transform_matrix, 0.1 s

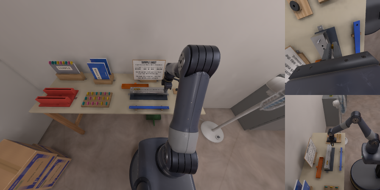R 541 -40 112, 0 -1 -100, -100 1 0, 10. Base. Head 0 52. Camera 16 153 723, 62 0 -79, 0 -100 0
matrix: -0.013 -1.000 0.001 0.541 -1.000 0.013 -0.006 -0.040 0.006 -0.001 -1.000 0.112; gripper: 0.010
base: 0.000 0.000 0.000
head: -0.001 0.907

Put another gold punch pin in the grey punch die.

matrix: -0.013 -1.000 0.001 0.555 -1.000 0.013 0.000 0.013 0.000 -0.001 -1.000 0.118; gripper: 0.000
head: -0.003 0.907
